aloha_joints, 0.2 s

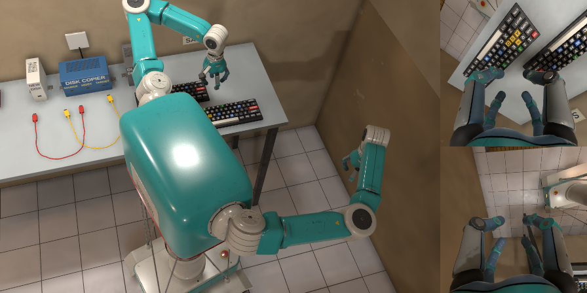R joints 74 39 -55 72 -103 98 107, 565 -211 934, 1 0 -100, -45 89 -1, 44, tips 0 -29 123, 29 0 124, 0 29 123, -29 0 123. L joints 75 97 -65 136 -77 83 -139, 314 345 992, 0 -1 -100, -96 26 0, 45, tips 0 29 123, 29 0 123, 0 -30 123, -30 0 123. Torso joints 424. Base. Camera -267 -586 2194, 31 46 -83, 86 -50 5
[1.304, 1.692, -1.137, 2.373, -1.336, 1.447, -2.423, 0.36, 0.000, 0.029, 0.123, 0.029, 0.000, 0.123, 0.000, -0.030, 0.123, -0.030, 0.000, 0.123, 1.299, 0.685, -0.968, 1.252, -1.792, 1.711, 1.868, 0.35, 0.000, -0.029, 0.123, 0.029, 0.000, 0.124, 0.000, 0.029, 0.123, -0.029, 0.000, 0.123, 0.424, 0.000, 0.000, 0.000]

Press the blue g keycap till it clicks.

done
